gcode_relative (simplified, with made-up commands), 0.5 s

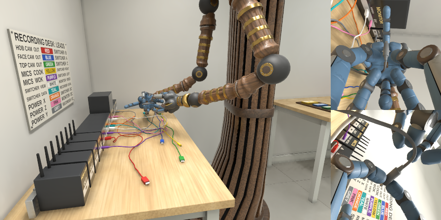R 506 -23 166, 2 100 7, 13 -7 99, 7, tips 0 -13 162, 116 0 177, 0 14 162, -116 0 176. L 440 0 177, 85 -50 -16, 46 56 69, 31, tips 0 25 179, 26 0 179, 0 -25 179, -25 0 179. Base. Camera 303 1178 436, 6 -97 -25, -100 -5 -3

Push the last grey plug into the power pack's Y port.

T1 G91 G1 X-0.1 Y2.0 Z0.1 A0.0 B0.0 C0.0 S0.0
T2 G91 G1 X-0.1 Y2.3 Z0.0 A0.0 B0.0 C0.0 S31.3
M100 (base) 3.5 -18.7 -0.1
